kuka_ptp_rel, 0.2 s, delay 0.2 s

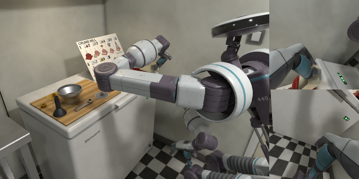R joints 93 -2 -131 130 -164 115 -44, 249 131 521, 0 0 -100, 100 9 0, 119, tips 21 -14 152, 30 130 154, 6 130 155. L joints 124 36 -77 119 63 -68 4, 713 -48 941, 43 14 -89, -30 95 0, 0, tips 22 -43 153, 25 -70 155, 9 -56 79. Torso joints 269. Base. Camera -236 824 1428, 72 -51 -47, -57 -82 1

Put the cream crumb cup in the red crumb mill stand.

L: PTP_REL {A1 -1.07, A2 0.46, A3 -0.14, A4 1.08, A5 -2.71, A6 0.54, A7 1.93}
L: GRIP(0.5)
